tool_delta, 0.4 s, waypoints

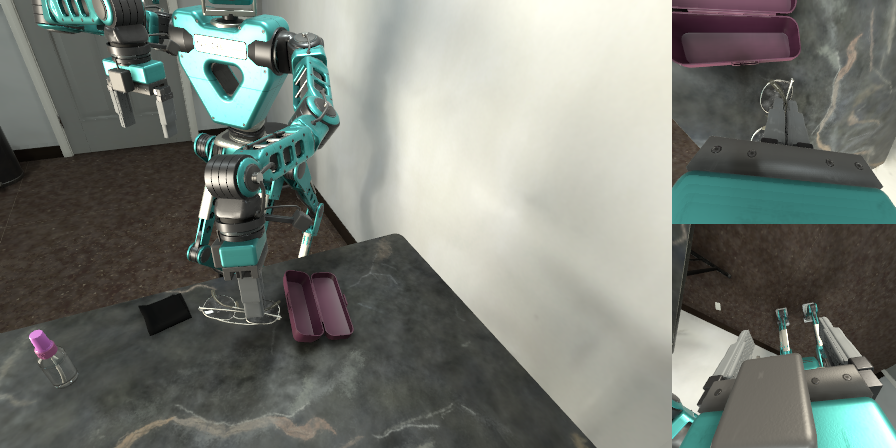R -355 321 713, 0 100 0, -94 0 34, 94. L -95 467 386, 13 95 -30, 1 -30 -95, 7. Camera 542, 4 61 79, 100 -7 0

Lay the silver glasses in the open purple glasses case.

R500500500 L534493484510491548498
